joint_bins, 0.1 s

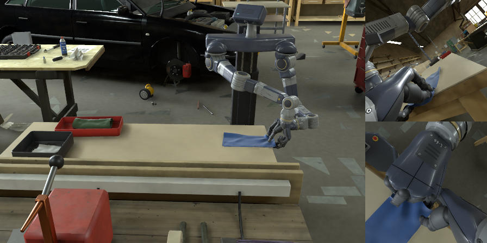R joints -29 83 -98 19 87 -85 -43, 535 84 838, 8 -72 -69, 0 69 -72, 22, tips 15 31 124, 24 65 125, 7 72 125, -10 40 66, -22 39 59. L joints 52 20 -47 83 95 -86 -83, 444 88 841, 12 -69 -72, -12 71 -70, 0, tips 14 -40 125, 24 -47 124, 7 -49 127, -10 -43 56, -22 -42 50. Torso joints 525. Base. Camera 2217 -292 1744, -90 -5 -43, -5 100 -1

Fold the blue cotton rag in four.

126 127 128 125 128 128 127 44 128 129 128 128 127 128 128 128 128 128 128 128 128 128 128 128 128 128 128 128 128 128 0 128 128 128 128 128 128 128 128 128 128 128 128 128 128 128 128 128 128 128
